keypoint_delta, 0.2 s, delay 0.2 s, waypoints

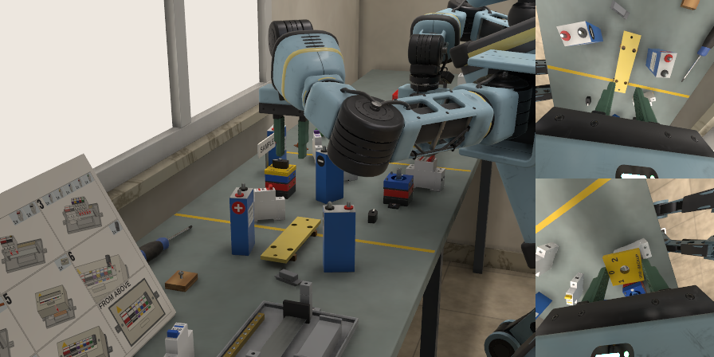R 353 491 1641, 0 100 1, 80 0 -60, 58. L 36 410 1306, -1 100 -1, -93 -1 38, 33. Base. Camera 1470, -1 34 94, 100 2 0

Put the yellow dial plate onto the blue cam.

R499500499508500493493499506 L499501498500500502500500502 B496526589
